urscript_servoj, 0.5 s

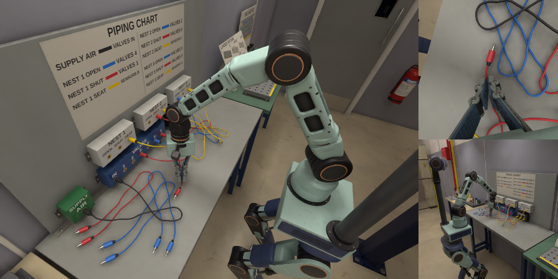R joints -22 32 -14 106 21 50 -130, 473 133 27, -10 14 -99, 81 58 0, 3. Torso joints 328. Base. Camera 205 568 696, 27 -69 -67, -90 -43 8
servoj([-0.3861, 0.5528, -0.2360, 1.8425, 0.3638, 0.8689, -2.2667])
rq_move(249)
set_torso([0.328])
set_base([0.000, 0.000, 0.0000])

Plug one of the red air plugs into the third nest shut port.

servoj([-0.3706, 0.4893, -0.2305, 1.9651, 0.3587, 0.8132, -2.2953])
rq_move(255)
set_base([0.000, 0.000, -0.0001])
